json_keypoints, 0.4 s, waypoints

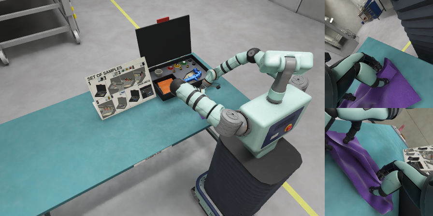R 504 -1 13, 0 2 -100, 4 100 2, 29, tips 13 17 104, 18 58 105, 3 59 105. L 371 6 17, 0 0 -100, 16 99 0, 30, tips 13 -18 105, 18 -60 105, 4 -61 105. Base. Camera -321 802 1180, 57 -34 -75, -52 -85 0
{"right": {"points": [503.9, -3.5, 132.8, 502.9, -25.5, 12.3, 504.9, 23.6, 13.4], "thumb": [13.1, 16.9, 104.1], "index": [17.7, 58.2, 105.4], "middle": [3.5, 59.2, 105.4]}, "left": {"points": [371.6, 5.3, 136.7, 375.5, 30.3, 16.8, 367.5, -18.7, 16.6], "thumb": [13.0, -18.3, 104.5], "index": [17.7, -60.3, 104.9], "middle": [3.6, -60.8, 105.1]}, "base": [0.0, 0.0, 0.000]}

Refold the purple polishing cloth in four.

{"right": {"points": [503.7, -5.0, 130.0, 502.6, -27.0, 9.5, 504.6, 22.5, 10.6], "thumb": [13.0, 16.8, 103.8], "index": [17.8, 58.0, 105.4], "middle": [3.4, 58.9, 105.5]}, "left": {"points": [372.4, 5.3, 133.3, 375.9, 30.9, 13.4, 368.1, -19.0, 13.2], "thumb": [13.2, -18.9, 104.5], "index": [17.7, -60.9, 105.5], "middle": [3.6, -60.5, 105.1]}, "base": [-0.6, 0.1, 0.000]}
